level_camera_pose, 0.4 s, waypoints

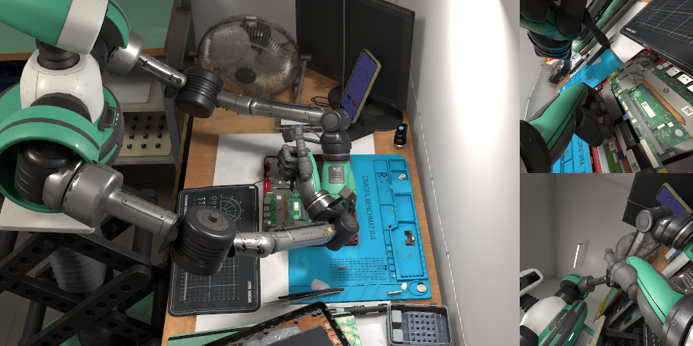R -44 1017 1161, -90 -36 23, 30 -15 94, 0, tips 54 100 77, 23 46 56, 5 45 53, -12 42 46, -29 40 44. L 86 1236 1175, 0 100 1, 3 -1 100, 1, tips 18 -35 106, 18 -59 108, 7 -43 74, -10 -40 65, -21 -39 59. Base. Camera 1246, -4 68 73, 100 6 0
R489754540410464523530485594000t500500500i500500500m500500500r500500500l500500500 L521809544500600501503499600001t500500500i500500500m500500500r500500500l500500500 B500500500

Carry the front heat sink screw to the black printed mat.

R491755547437464569577485562000t501500500i499502499m500502499r500502499l500501500 L521811544499600502503498600003i498496503m500500501l501501499
